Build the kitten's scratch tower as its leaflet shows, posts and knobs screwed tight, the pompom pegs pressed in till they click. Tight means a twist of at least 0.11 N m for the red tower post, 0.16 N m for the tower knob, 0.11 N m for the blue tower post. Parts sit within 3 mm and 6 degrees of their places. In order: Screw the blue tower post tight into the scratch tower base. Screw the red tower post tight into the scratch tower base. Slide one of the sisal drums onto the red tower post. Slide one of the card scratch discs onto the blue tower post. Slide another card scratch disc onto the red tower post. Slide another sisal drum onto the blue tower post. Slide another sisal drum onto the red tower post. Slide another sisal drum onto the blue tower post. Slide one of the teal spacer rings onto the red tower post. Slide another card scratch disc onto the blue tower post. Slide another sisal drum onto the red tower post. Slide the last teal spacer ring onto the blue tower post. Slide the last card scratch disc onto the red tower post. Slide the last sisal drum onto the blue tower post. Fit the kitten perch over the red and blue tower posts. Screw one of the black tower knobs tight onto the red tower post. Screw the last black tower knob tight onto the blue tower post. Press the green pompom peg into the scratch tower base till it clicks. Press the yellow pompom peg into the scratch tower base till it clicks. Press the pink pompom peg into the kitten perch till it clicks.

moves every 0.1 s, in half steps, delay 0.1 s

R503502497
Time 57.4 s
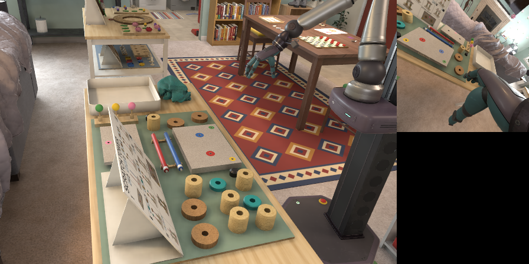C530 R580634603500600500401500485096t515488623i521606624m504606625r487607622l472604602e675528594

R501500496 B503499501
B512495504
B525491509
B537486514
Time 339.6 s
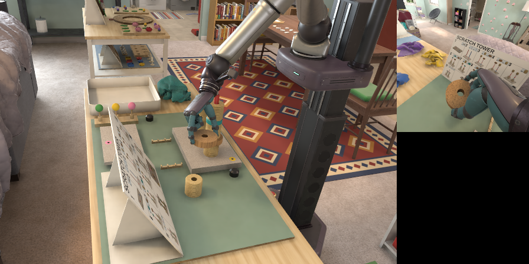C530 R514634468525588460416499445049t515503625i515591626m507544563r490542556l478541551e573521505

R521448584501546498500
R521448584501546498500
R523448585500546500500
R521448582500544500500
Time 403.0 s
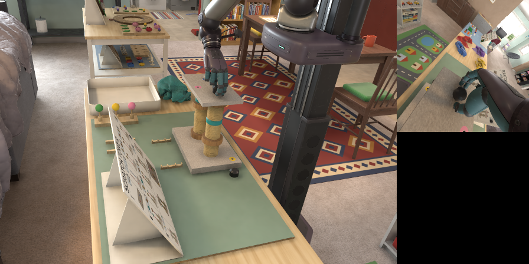C530 R524617518500600500536500407045t515517624i524577626m506576625r490540566l479539560e549504495

R503498505501360498500
R503498505501360498500e541528461
R503498505501360498500
R503498505501368498500t500506500i500493500m500494500
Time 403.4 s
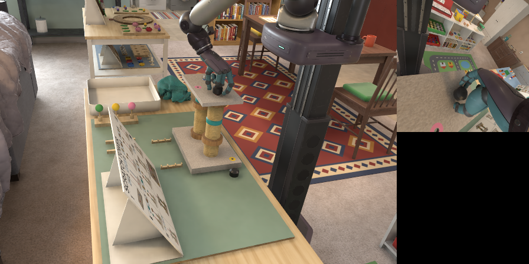C530 R524617518500600500593500464045t515517624i524577626m506576625r490540566l479539560e553509489

R501500504500406500500t500512500i500488500m500488500
R501500504500450500500t500509500i500492500m500492500
Rt500505499i499498499m500498499r500500499l500500499
Rt500511497i499496498m500498498r500500497l500500498
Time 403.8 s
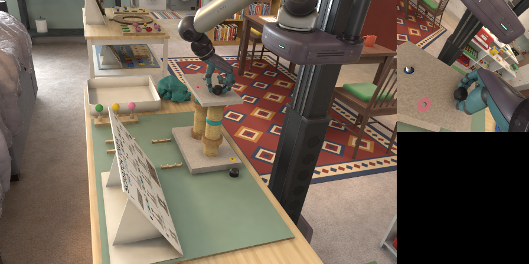C530 R525617519500600500597500524030t515523625i524568626m506568626r490540566l479539560e562511485

Rt501518495i499493498m500494497l500500497
Ri499492498m500493497r500500497
Rt501517496i499491498m500491497r500500497l501501497
Rr500500497
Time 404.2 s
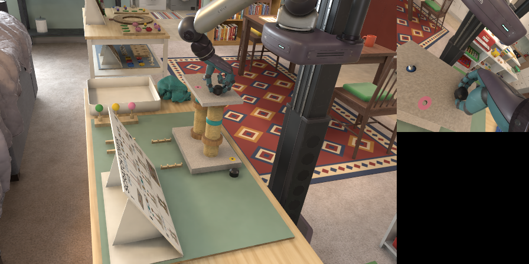C530 R524617519500600500597500525029t515525624i524569625m506569625r490540563l479539557e562511484

Rr500500497l501501498
Rr500500497l500500498
R501498502
Rt502518495r500501497l500500498
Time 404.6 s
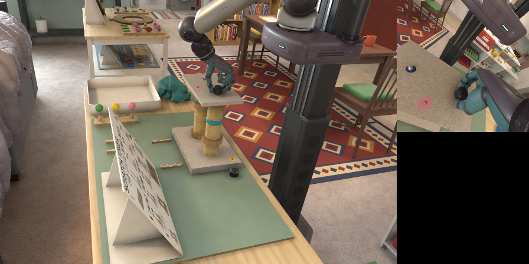C530 R524617519500600500597500525028t515525624i524568625m507568624r490540559l479540554e562511484

hold
hold
R501498502500546500500r499501499l500501499e475504510
R501498502500592500500
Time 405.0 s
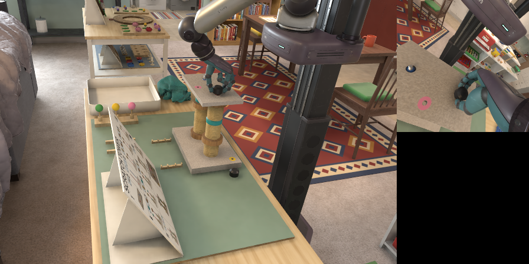C530 R524617519500600500597500525028t515525624i524568625m507569625r491541557l479540552e562511484

R501498504500628500500
R501498504498638499500m499492498r500502499l500501499
R503498505498640499500e453478537
R501498502498640499500
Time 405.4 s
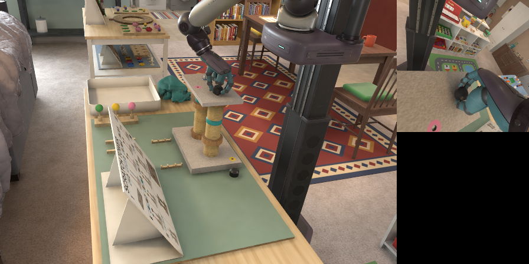C530 R524617519500600501589500455028t515525624i524568625m506569625r490542556l478542551e553509489

R501498502499640502500
R501498502499640502500e493464525
R501498504499640502500
R501498504500640500500e522464510
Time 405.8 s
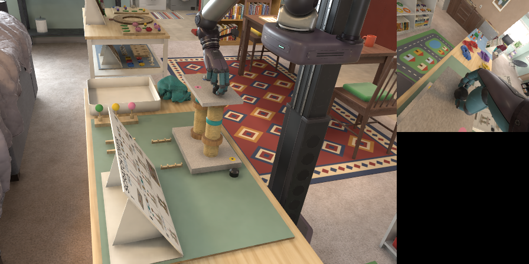C530 R525617519500600500527500404028t515525624i524568625m506569625r490543556l478542551e549504495

R501498504500640500500
R501498504499640502500e562460492
R501498504499640502500
R501498504501638502500e611462478
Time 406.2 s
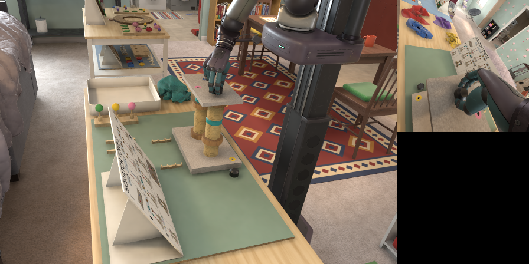C530 R525618519501600500447500415028t516525624i524568625m506568625r490543556l478542551e554497496

R501498504501638502500
R500498506501638502500e650474474
R500498506499640502500
R500498506499642502500
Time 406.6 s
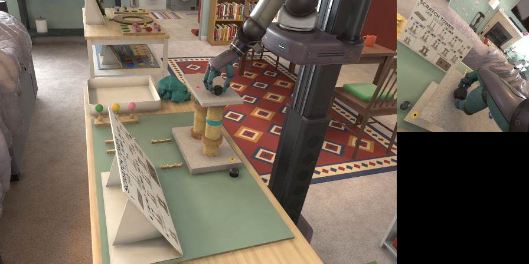C530 R524618519500600500402500481028t517525624i525568625m506568625r490543556l478542551e574491492

R503498505500642500500
R503500503500640500500t498518495m500494498e651594447
R502500501500640500500
R501498502502638501500
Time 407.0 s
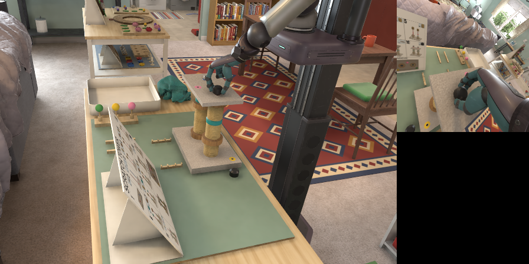C530 R525618519500600499420501560028t517525624i525568625m506567625r490543556l478542551e600497486

R501498502502640499500
R501498504501638498500
R501500504501640498500
R501500504501640498500
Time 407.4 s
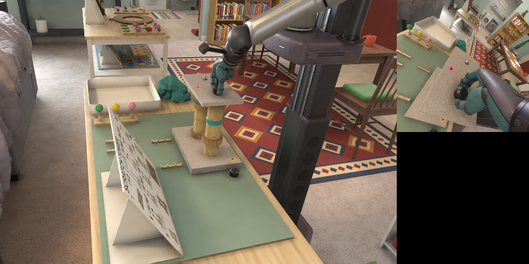C530 R525618518499600500490500599028t515525624i525568625m506568625r490543556l478542551e604514478

R501500504501640498500
R501498504499638498500
R501498504499638498500e370510515
R501498504499632498500
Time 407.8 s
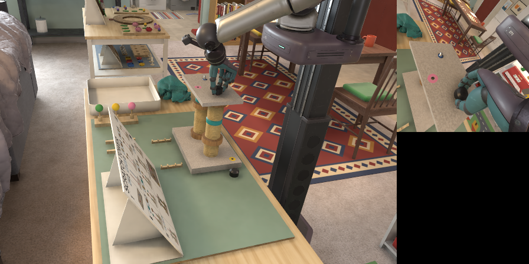C530 R525618518499600501566500575028t515525624i525568625m506568625r490543556l478542551e584519476

R501498504499594498500
R501498504498550499500t500513497i498494499m500494498
Rt501504499i499498499m500498499
Rt501499500i500501500m500501500
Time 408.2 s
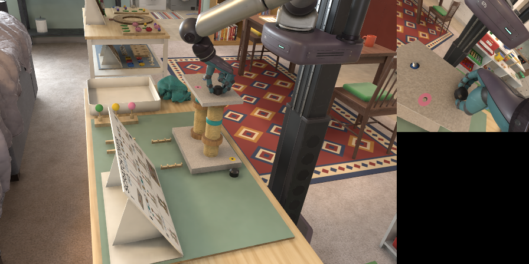C530 R524618519500600501595500532028t514525624i524568625m506568625r490543556l478542551e568520479

Rt501497500i501503500m500503500
R501500502500492500500t500496500i500505500m500505500
R501500502500454500500t500494500i500508500m500507500r500498504l500498503e539506488
R503500503500410500500i499505500r500499503l500499503
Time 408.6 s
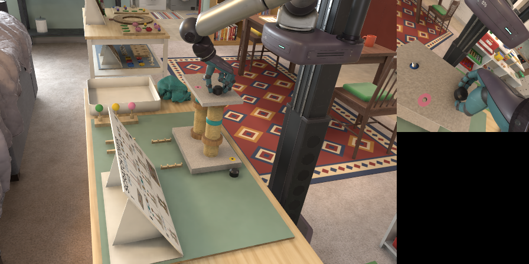C530 R524618519500600500594500534036t515521624i525572625m506572625r490543556l478542551e568519479

R503498503500376500500t500497500r500498507l501498506
R503498503500364500500r500500504l500499504e624494485
R501498502500360500500r500499503l500500503
R501498504502358501500r500500502l500500502
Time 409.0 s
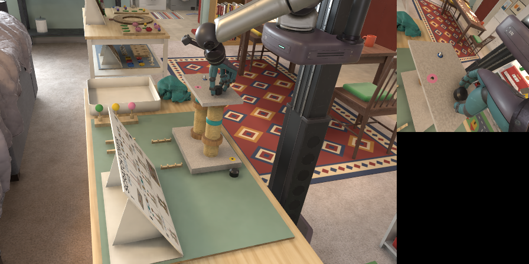C530 R525618519500600500551500586044t515517624i524576625m506577625r490541562l478540557e583519476

R501498502502358501500r500500502
R501498502501358502500r500500502
R501498502499360502500r500500502l501500501
R501498504499360502500
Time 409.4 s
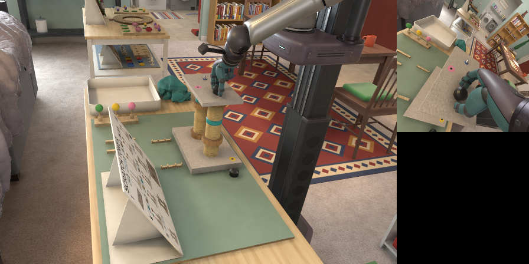C530 R525618519500600500470500595045t514517624i524576625m506577625r490541565l478540558e603514478

R500498506502360501500r500499501
R500498506501360502500l500499501
R501498504501360502500
R499498502499360502500e335434551
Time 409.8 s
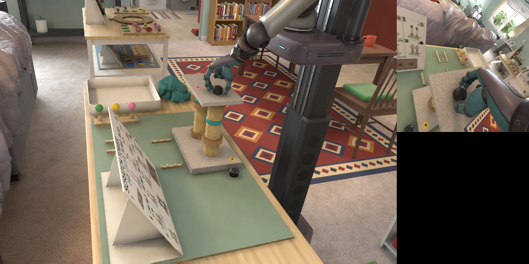C530 R525618519501600501410500543045t514517624i524576625m506577625r490540566l479539559e600498486

R501498498498360501500
R505498497496358499500e337500537
R507498498497360497500
R508500500497360497500e365528534
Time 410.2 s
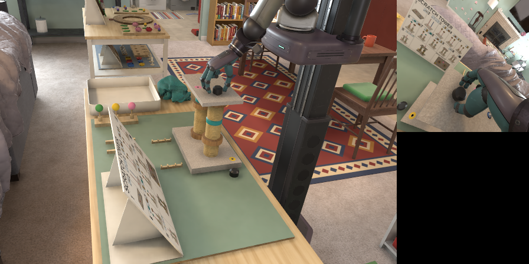C530 R524618519499600502408500462045t514517624i524576625m506577625r490540566l479539560e573490493

R506500502497360497500e384534531
R505500505497360497500
R504498507497360497500e430538512
R502498507499360498500
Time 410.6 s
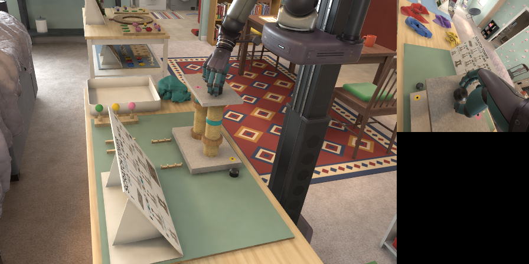C530 R524618518499600501466500406045t514517624i524576625m506577625r490540566l479539560e554495498

R502498507499360498500
R500498506501360498500e486540482
R500498506501360498500
R501500504501360498500
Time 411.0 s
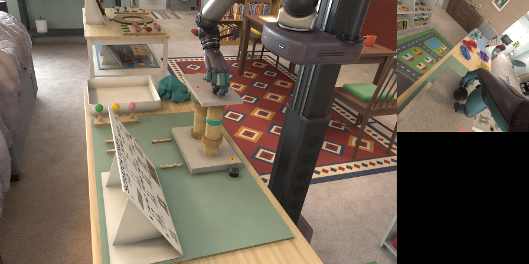C530 R525618519499600500546500411045t514517624i524576625m506577625r490540566l479539560e547501498

R501500502501360498500
R501500502501360498500e542530457
R501498504502360499500
R501498504502368501500
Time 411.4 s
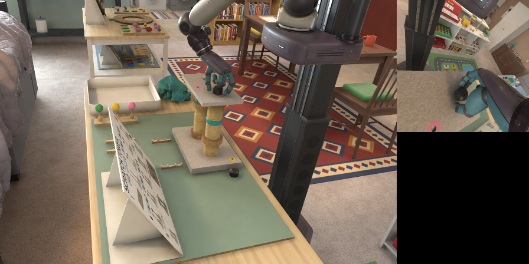C530 R525618519500600500597500474045t514517624i524576625m506577625r490540566l479539560e551506492

R501498502500408500500
R501500502500452500500
hold
Rt501506500i500494500m501494500
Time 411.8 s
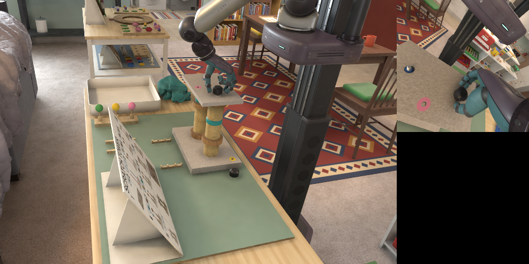C530 R525618519500600500597500525045t514517624i524576625m506577625r490540566l479539560e560508487

Rt501512500i500488500m501488500
R501498502m500489500
R501498502500500500500t500504500i500499500m500499500
Rt501510497i499499498m499499498r500501498l500501498
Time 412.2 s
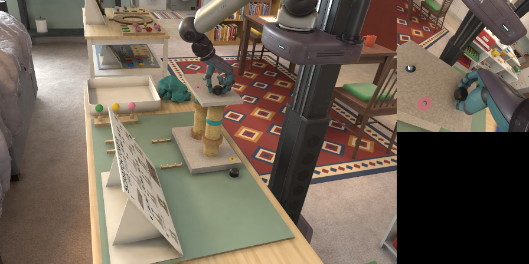C530 R525618519500600500597500525030t515523625i524568626m506568626r490540566l479539560e560508486

Rt501517495i499495498m500496497r500500497l501500497
Ri499493498m500494497l501501497
Rt501517496i499491499m500492498r500500497l501501497
Ri499491498r500500497
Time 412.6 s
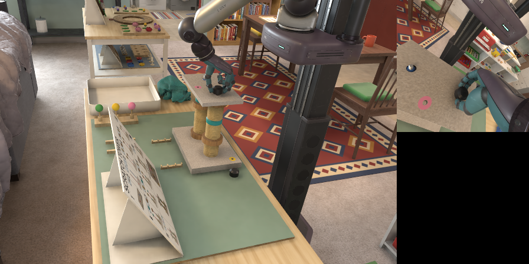C530 R524618519500600500597500525029t516525624i524569625m506569624r490540563l479540557e560508486

Rr500500497l500500498
Rt500515496i499494498m500494498r500500497l500500498
Rt500512497i499495499m500496498l500500498
Rr500501497l500501498
Ri499495499l500501498
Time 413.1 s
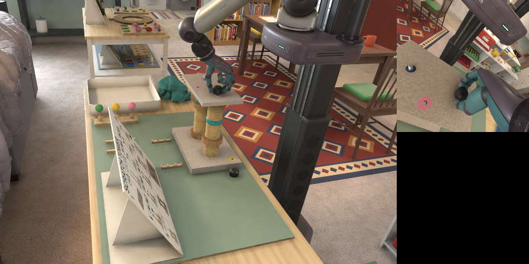C530 R524618519500600500597500525029t515524624i524568625m506569625r490540559l479540553e560508486

Rm500495499
Rr499501499l500501499
R503498503500508500500
R503498503500546500500
R503498503500590500500r500501499
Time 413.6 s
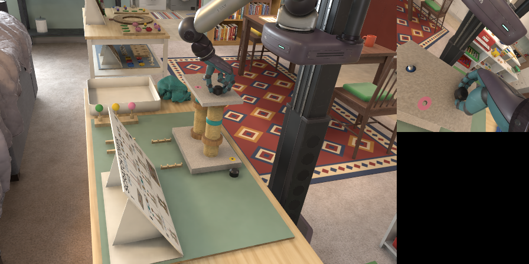C530 R524618519500600500597500525029t515524624i524568625m506569625r490542557l478542551e560508486

R503498503500624500500t500515497i499494499
R501498502498636499500t501517496m499494498r500501499e444486539
R501498502498640499500t502518495i499493498m499493497
R501498502498640501500
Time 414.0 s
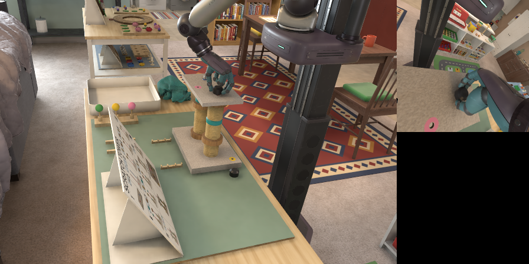C530 R525618519500600501594500465029t514524624i524568625m506569625r490542556l478542551e552506492

R501498502499640502500e481470532
R501498502499640502500t502512498i499496499m500495499
R501498502500640500500t503512497i499495499
R499498502498640499500e519464513
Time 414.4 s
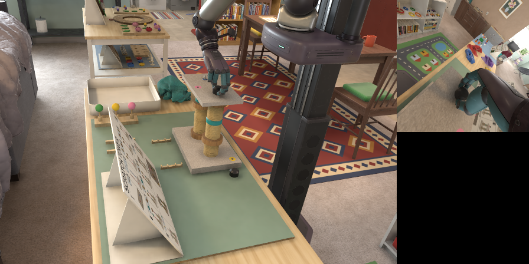C530 R525618519500600500537500407029t514525624i524568625m506569625r490543556l478542551e548502497

R499498502499638502500t503515497i499494499m500493498
R501498502499638502500t502516496i499492498m500492497e559466489
R501498504501638502500t502517495
R499498504499640502500t501519495i499491498m500491497e603468472
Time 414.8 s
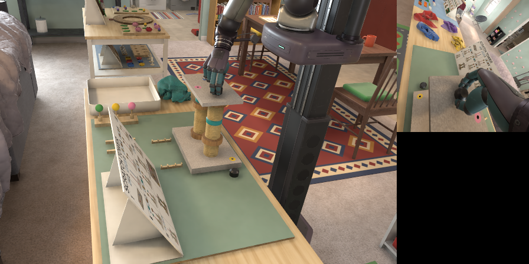C530 R525618518501600500456500410029t515525624i523568625m506569625r490543556l478542551e553495499

R498498506501640502500
R498498506501640502500e648480465
R500498508501640502500
R500498506501640502500
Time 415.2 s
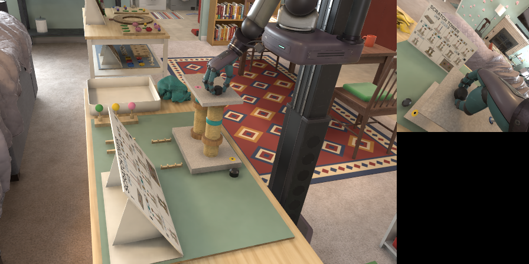C530 R525618518500600500404500471029t516524624i524568625m507568625r490543556l478542551e572490494

R502500507500638500500t500518495i499493498m499494498
R503500503498636499500t500520495i499492498m499494498e672608438
R502500501498634499500e628630441
R500500500502636501500
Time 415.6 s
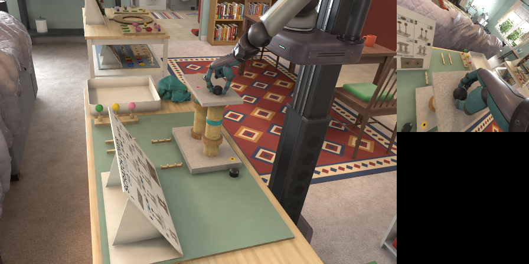C530 R525618519500600499414500551028t516524624i524568625m506567624r490543556l478542551e600497486

R500500500502638501500
R498500501502640499500
R497500503502640499500
R497500505501638498500
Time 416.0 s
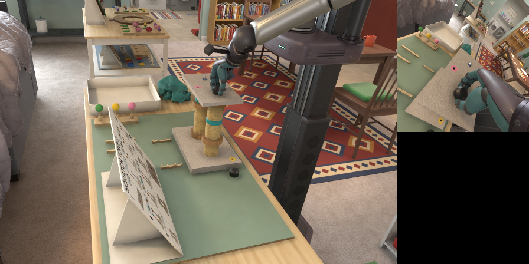C530 R525618518499600499478501598028t515525624i525568625m506568625r490543556l478542551e606517477

R498500506501638498500
R498500508501638498500
R498500508501640498500e364512511
R500500508499634498500e377508519
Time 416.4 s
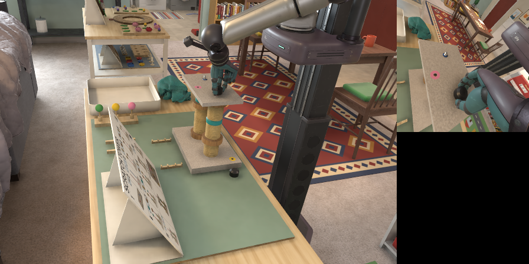C530 R525618518499600500556500583028t514525624i525568625m506568625r490543556l478542551e586522475

R500498506499598498500
R500500506499554498500t503515496i498492498m500494498
R500500506t501506499i499497500m500498500
Rt500499500i500501500m500501500
